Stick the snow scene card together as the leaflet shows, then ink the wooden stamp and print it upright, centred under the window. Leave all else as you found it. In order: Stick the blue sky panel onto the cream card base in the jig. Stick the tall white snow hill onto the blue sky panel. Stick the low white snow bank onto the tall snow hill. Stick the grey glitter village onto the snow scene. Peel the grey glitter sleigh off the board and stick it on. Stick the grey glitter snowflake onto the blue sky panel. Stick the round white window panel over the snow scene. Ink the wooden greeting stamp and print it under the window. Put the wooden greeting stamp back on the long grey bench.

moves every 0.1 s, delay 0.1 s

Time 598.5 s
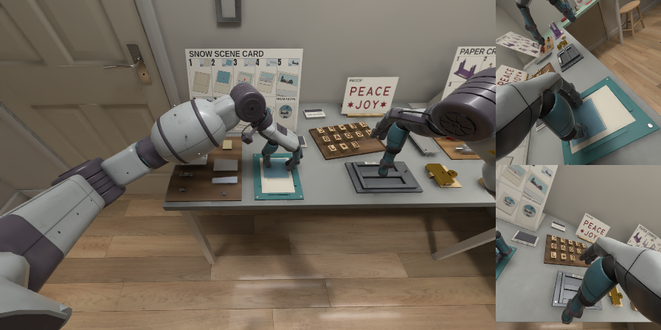C550 R591600347499600500527500596119t521486652i530630654m506630655e655583237 L528631362497600500400497499047t521476653i534408655m509408655e405605320 E517551

L500501500500500499500
L499503500500500497500
L499504500500500496500
L499504500
Lt500501500
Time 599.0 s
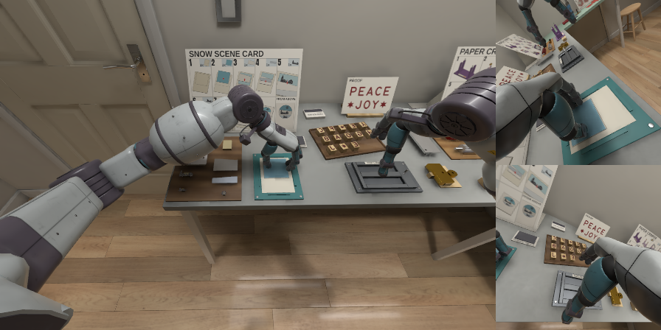C550 R591600347499600500527500596119t521486652i530630654m506630655e655583237 L528631362500600500400500499047t521475653i534408655m509408655e404606319 E517551

L500504500499500499500
hold
L499503500m500500499
hold
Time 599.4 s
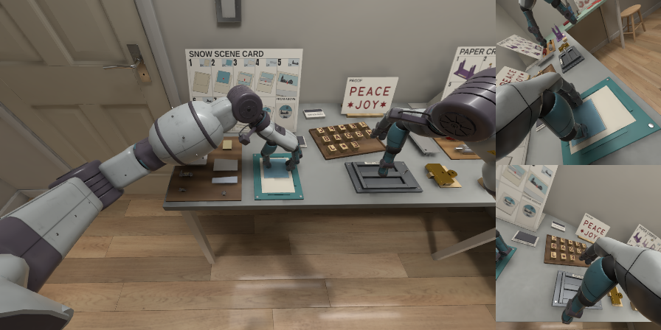C550 R591600347499600500527500596119t521486652i530630654m506630655e655583237 L528631362500600500400500499047t521476653i534408655m509408655e404606319 E517551

hold
Lt500502500i500499500
L501503500t500506500i500496500m500497500
L502503500t500508500i500495500m500494500
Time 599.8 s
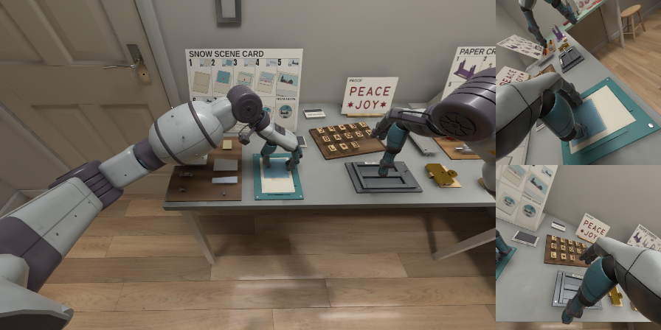C550 R591600347499600500527500596119t521486652i530630654m506630655e655583237 L528631362500600500400500499049t521476653i534407655m509407654e404606319 E517551

L503503500500500498500t501509500i500496500
L503503500m500497500
Lt500505500
L501503499i500498500
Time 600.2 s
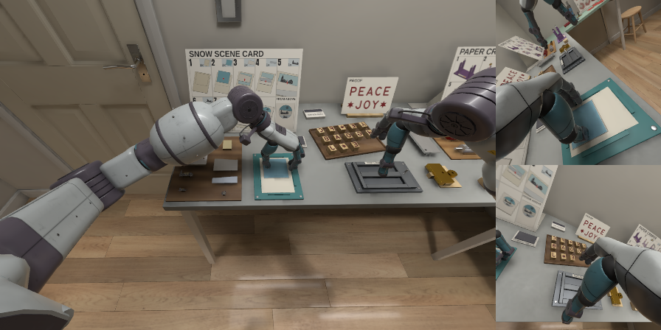C550 R591600347499600500527500596119t521486652i530630654m506630655e655583237 L529631362502600500400502499059t522484653i533405655m509402654e404607319 E517551

Li500497500
hold
Lt500501500i500496500m500500501
Lt500500501
Lt500499501i501495501
L500500500
L501500500500500501500t500498500
L502499500500500502500i501495500
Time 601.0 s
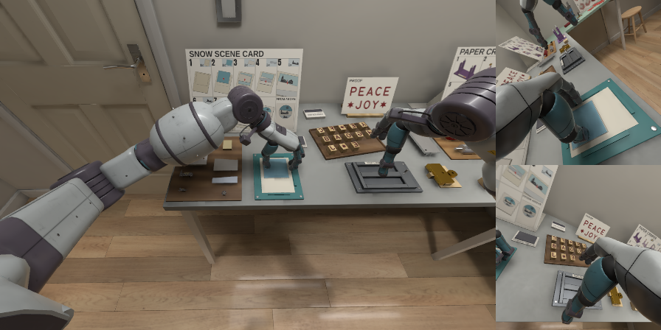C550 R591600347499600500527500596119t521486652i530630654m506630655e655583237 L529631362502600500400502499060t521484654i534403655m509403655e404607319 E517551

L502496499
L501492499t500499500
L500490500i500502500
L499491500i499503500
